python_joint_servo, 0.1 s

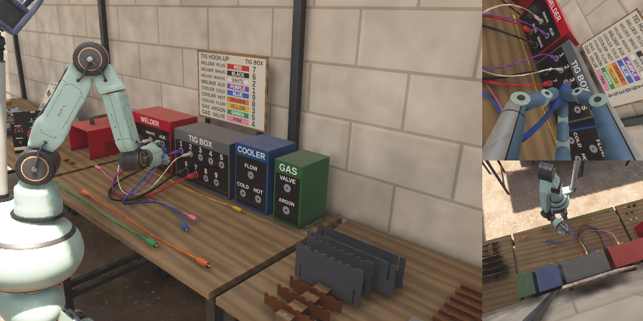R joints 33 18 145 -67 -77 75, 427 -24 239, 82 53 -22, 56 -70 43, 12, tips 0 -16 145, 8 4 144, -14 9 145. Torso joints 276. Base. Camera -529 -1393 782, 68 66 -33, 70 -71 1
arm.servo_j([0.568, 0.314, 2.526, -1.172, -1.345, 1.315])
arm.gripper.move(0.012)
arm.move_thumb(0.000, -0.016, 0.145)
arm.move_index(0.008, 0.004, 0.144)
arm.move_middle(-0.014, 0.009, 0.145)
torso.move(0.276)
base.move(0.000, 0.000, 0.000)

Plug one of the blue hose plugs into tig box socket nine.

arm.servo_j([0.484, 0.364, 2.527, -0.883, -1.264, 1.241])
arm.gripper.move(0.000)
arm.move_thumb(-0.001, 0.001, 0.135)
arm.move_index(0.007, 0.002, 0.143)
arm.move_middle(0.003, -0.011, 0.131)
